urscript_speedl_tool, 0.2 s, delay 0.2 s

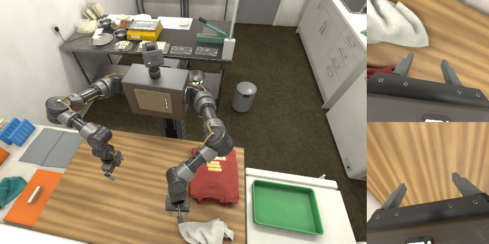R -398 975 427, 0 100 0, 22 0 98, 110. L -58 1033 205, -3 97 -24, -100 -1 7, 67. Base. Camera 1143, -2 79 61, 100 3 0

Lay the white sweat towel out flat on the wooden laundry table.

speedl(in_tool([0.000, 0.000, 0.000, 0.00, 0.00, 0.00]), a=5) # right
rq_move(0) # right
speedl(in_tool([0.011, -0.012, 0.007, -0.02, 0.01, 0.13]), a=5) # left
rq_move(107) # left
set_base([0.000, 0.000, 0.00])
